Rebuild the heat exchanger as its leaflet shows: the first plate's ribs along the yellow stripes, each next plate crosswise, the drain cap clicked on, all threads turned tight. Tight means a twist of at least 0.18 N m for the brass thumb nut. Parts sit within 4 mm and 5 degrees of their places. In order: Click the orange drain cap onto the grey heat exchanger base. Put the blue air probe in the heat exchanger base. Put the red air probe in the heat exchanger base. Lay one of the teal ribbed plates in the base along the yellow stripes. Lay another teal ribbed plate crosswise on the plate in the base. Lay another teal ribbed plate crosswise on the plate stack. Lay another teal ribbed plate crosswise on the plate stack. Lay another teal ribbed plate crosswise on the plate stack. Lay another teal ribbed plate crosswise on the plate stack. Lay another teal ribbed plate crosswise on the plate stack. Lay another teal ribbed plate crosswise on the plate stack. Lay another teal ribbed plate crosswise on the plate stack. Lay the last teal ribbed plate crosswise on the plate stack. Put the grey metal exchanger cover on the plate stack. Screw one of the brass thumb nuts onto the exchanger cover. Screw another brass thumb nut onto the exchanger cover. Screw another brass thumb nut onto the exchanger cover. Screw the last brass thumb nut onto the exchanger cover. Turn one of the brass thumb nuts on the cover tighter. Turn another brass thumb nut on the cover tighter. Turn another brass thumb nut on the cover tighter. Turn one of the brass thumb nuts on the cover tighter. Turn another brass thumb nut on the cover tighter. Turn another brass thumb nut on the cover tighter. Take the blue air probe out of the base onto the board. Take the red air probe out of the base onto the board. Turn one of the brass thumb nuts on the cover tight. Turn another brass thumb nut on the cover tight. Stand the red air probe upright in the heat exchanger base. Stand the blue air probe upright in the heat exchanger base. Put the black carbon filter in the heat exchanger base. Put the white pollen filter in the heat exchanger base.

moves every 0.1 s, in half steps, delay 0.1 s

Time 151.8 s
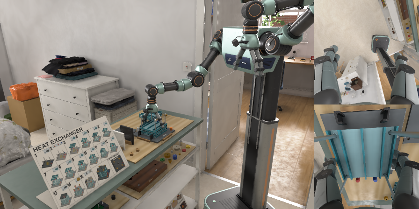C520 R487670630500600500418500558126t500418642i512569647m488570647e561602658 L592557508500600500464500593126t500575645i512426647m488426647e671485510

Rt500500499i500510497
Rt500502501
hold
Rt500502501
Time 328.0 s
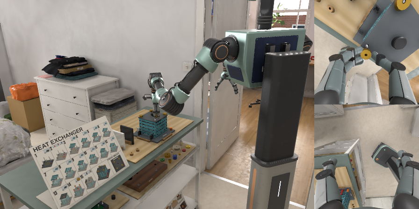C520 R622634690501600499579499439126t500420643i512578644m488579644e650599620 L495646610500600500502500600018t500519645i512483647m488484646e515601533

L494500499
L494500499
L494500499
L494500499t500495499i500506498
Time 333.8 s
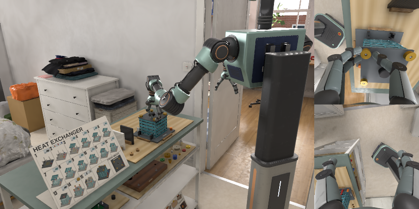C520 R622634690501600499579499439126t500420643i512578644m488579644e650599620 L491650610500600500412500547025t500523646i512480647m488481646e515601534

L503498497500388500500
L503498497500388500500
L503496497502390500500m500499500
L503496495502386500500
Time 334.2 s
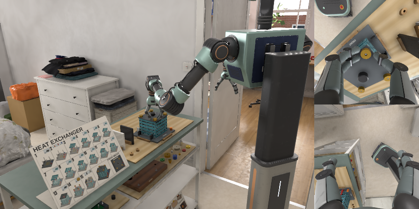C520 R622634690501600499579499439126t500420643i512578644m488579644e650599620 L491650609500600500406500467031t500525646i512477647m488477646e515601534

L503498497500388500500
L505498497500390500500
L504498499500388500500
L504496499500390500500
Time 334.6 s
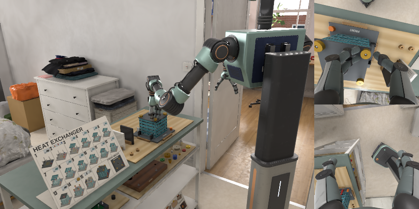C520 R622634690501600499579499439126t500420643i512578644m488579644e650599620 L491650609500600500462500407031t500525646i512476647m488476647e515601533

L504496499500388500500
L504498499500388500500
L504498499500388500500
L504498499500388500500
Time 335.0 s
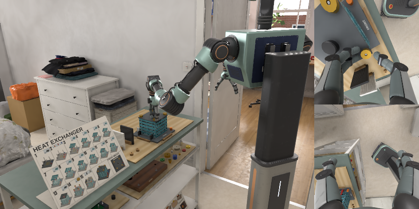C520 R622634690501600499579499439126t500420643i512578644m488579644e650599620 L492650609500600500544500410031t500525646i512476647m488476647e515601533

L504496499502390500500
L504496499502390502500
L502498498500390500500
L502498500500386500500
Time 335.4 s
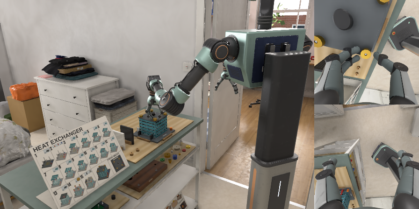C520 R622634690501600499579499439126t500420643i512578644m488579644e650599620 L492650609500600500596500472031t500525646i512476647m488476647e515601533

L502498500500388500500
L502498500500388500500
L502496500500388500500
L502496500500388500500
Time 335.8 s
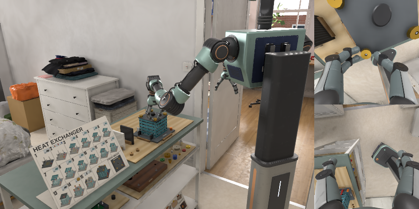C520 R622634690501600499579499439126t500420643i512578644m488579644e650599620 L492650610500600500585500553031t500525646i512476647m488476647e515601534

L502498498500388500500
L502500498500390502500
L500502498500394502500
L502500498502432500500
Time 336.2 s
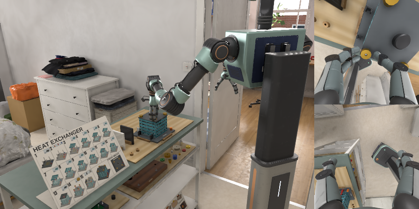C520 R622634690501600499579499439126t500420643i512578644m488579644e650599620 L492651610500600500518500598031t500525646i512476647m488476647e515601534

hold
hold
L502496498500500500500
hold
Lt500495500i500504500m500504500
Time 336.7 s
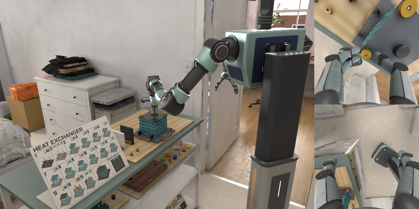C520 R622634690501600499579499439126t500420643i512578644m488579644e650599620 L492651610500600500499500600031t500525646i512476647m488476647e515601534

L502498498t500494500i500510500m500510500
Lt500494500i500505500m500505500
Lt500494500i500505500m500505500
Lt500498499i500501499m500501499
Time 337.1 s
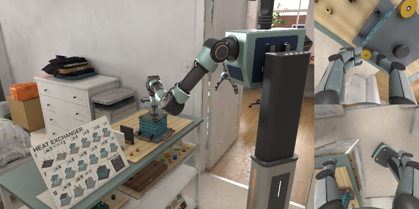C520 R622634690501600499579499439126t500420643i512578644m488579644e650599620 L491651610500600500499500600020t500519646i512482647m488483647e515601534

Lt500495498i500505499m500504499
Lt500491496i500508497m500507497
Lt500490496i500509497m500508497
L502496498500508500500t500489496i500509497m500509497
L502496498500546500500
L504496499500588500500
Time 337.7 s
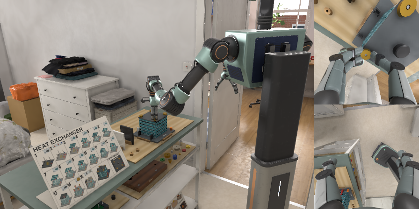C520 R622634690501600499579499439126t500420643i512578644m488579644e650599620 L491651610500600500505500600015t500517645i512484646m488485646e515601534

L505496497500608500500t500489496
L505496497500612500500i500509497
L505496497500610500500
L503496497500612500500t500488495m500509497
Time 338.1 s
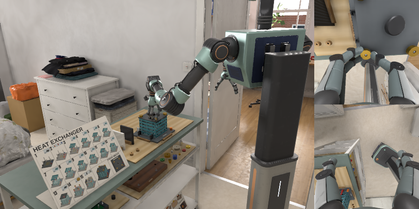C520 R622634690501600499579499439126t500420643i512578644m488579644e650599620 L492651610500600500575500567015t500517645i512485646m488485646e515601534

L503498497500612500500i500510497
L503498497500612500500
L503496497500610500500t500487495
L503496497500610500500
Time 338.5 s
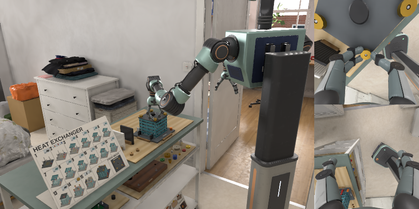C520 R622634690501600499579499439126t500420643i512578644m488579644e650599620 L492651609500600500599500489015t500517645i512485646m488485646e515601534

L503498497500610500500i500511496m500510497
L501498496500610500500
L501496496500612500500
L500498498500612500500
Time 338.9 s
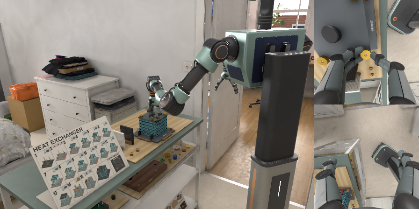C520 R622634690501600499579499439126t500420643i512578644m488579644e650599620 L492651609500600500559500419015t500517645i512485646m488485646e515601533

L500498498500612500500
L500496498500610500500
L500498498500614500500
L500498498500610500500
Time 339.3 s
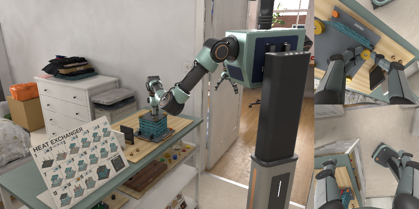C520 R622634690501600499579499439126t500420643i512578644m488579644e650599620 L491651609500600500480500402015t500517645i512485646m488485646e515601533

L500498498500612500500
L500498500500612500500
L502498500500610502500
L502498500500610502500
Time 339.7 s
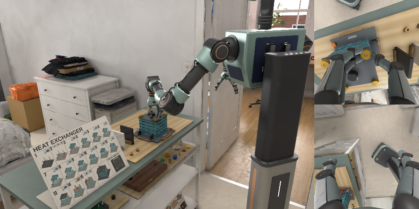C520 R622634690501600499579499439126t500420643i512578644m488579644e650599620 L491651609500600500414500450015t500517645i512485646m488485646e515601533

L502498500500612500500
L502498500498612500500
L502498500500610500500
L504498499500614500500
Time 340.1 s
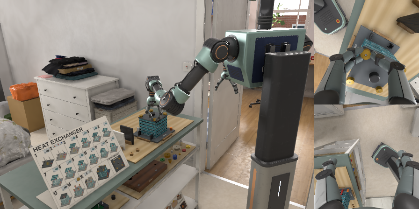C520 R622634690501600499579499439126t500420643i512578644m488579644e650599620 L491651610500600500404500529015t500517645i512485646m488485646e515601534

L504498499500614502500
L504498499500604500500
L502498498500566500500
L502498498
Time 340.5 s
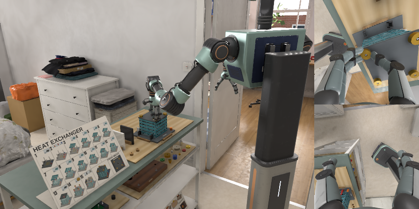C520 R622634690501600499579499439126t500420643i512578644m488579644e650599620 L491651610500600500452500588015t500517645i512485646m488485646e515601534

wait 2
Lt500488495i500509496
hold
Lt500494498i500505499m500505499
Lt500499500i500500501m500501500
Lt500502500i500499500m500499500
Lt500503500i500498500m500497500
Lt500503500i500496500m500496500
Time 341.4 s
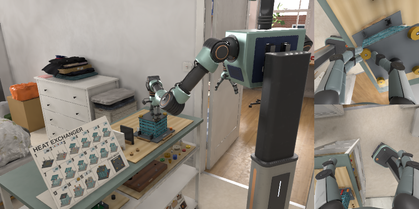C520 R622634690501600499579499439126t500420643i512578644m488579644e650599620 L491651610500600500456500590018t500519645i512483647m488484647e515602534

Lt500506500i500493500m500493500
Lm500493500
Lm500495500
Lm500498500
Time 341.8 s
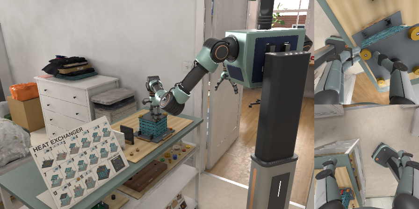C520 R622634690501600499579499439126t500420643i512578644m488579644e650599620 L491651610500600500456500590030t500524645i512477647m488477647e516602534

hold
L502494498
L504492499
L504492499500476500500
L502494498500432500500
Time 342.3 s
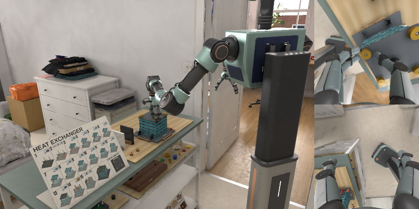C520 R622634690501600499579499439126t500420643i512578644m488579644e650599620 L491651610500600500456500590032t500525645i512476647m488476647e515601534

L501496496502400500500
L501498496502390500500
L503498497500390500500
L502496498500390500500
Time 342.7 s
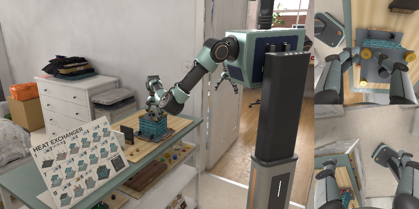C520 R622634690501600499579499439126t500420643i512578644m488579644e650599620 L491650610500600500411500545032t500525645i512476647m488476647e515601534

L502496498500390500500
L503496497500388500500
L503498497500390500500
L503498497500390500500
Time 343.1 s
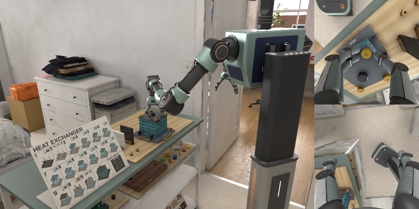C520 R622634690501600499579499439126t500420643i512578644m488579644e650599620 L491650609500600500407500464032t500525645i512476647m488476647e515601534

L503498497500390500500
L503496497500390500500
L505496497500390500500
L504498499500388500500
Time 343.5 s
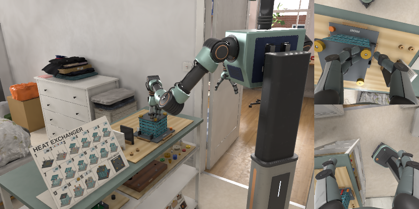C520 R622634690501600499579499439126t500420643i512578644m488579644e650599620 L491650609500600500462500407032t500525645i512476647m488476647e515601533

L504498499500388500500
L504498499502388502500
L504498499500390502500
L504500499500388500500
